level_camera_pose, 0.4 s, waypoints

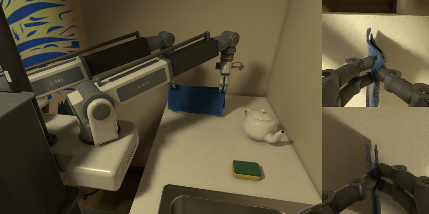R 303 442 942, 0 100 0, -22 0 -98, 0, tips 0 -7 143, 12 9 146, -12 9 146. L 52 441 998, 13 99 7, 21 -10 97, 0, tips 0 8 146, 12 -8 146, -12 -8 147. Camera 622, -1 50 87, 100 2 0
R576611486500600500478500402000t500500500i500500500m500500500 L513610500513599507521490597000t500500500i500500500m500500500

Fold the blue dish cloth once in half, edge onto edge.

R576618478t500516491i500484493m500484493 L513618492513599507521490597000t500474485i500519491m500520489
